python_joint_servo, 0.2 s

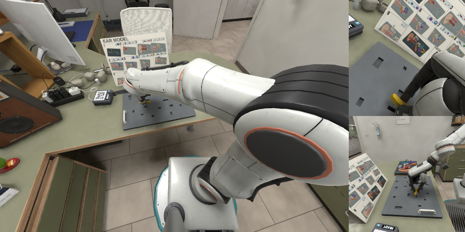R joints -45 -2 121 -49 39 52, 482 338 71, 3 1 -100, 98 20 3, 0, tips 21 51 177, 23 79 178, 9 62 95, -14 58 85, -30 57 76. Torso joints 297. Camera 12 158 602, 56 0 -83, 0 -100 0
arm.servo_j([-0.785, -0.032, 2.107, -0.852, 0.673, 0.899])
arm.gripper.move(0.000)
arm.move_thumb(0.021, 0.051, 0.177)
arm.move_index(0.023, 0.079, 0.178)
arm.move_middle(0.009, 0.062, 0.095)
arm.move_ring(-0.014, 0.058, 0.085)
arm.move_little(-0.030, 0.057, 0.076)
torso.move(0.297)

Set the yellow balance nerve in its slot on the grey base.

arm.servo_j([-0.723, -0.090, 2.080, -0.748, 0.720, 0.713])
arm.move_thumb(0.022, 0.064, 0.173)
arm.move_index(0.025, 0.066, 0.174)
arm.move_middle(0.009, 0.062, 0.091)
arm.move_ring(-0.015, 0.059, 0.081)
arm.move_little(-0.030, 0.058, 0.073)
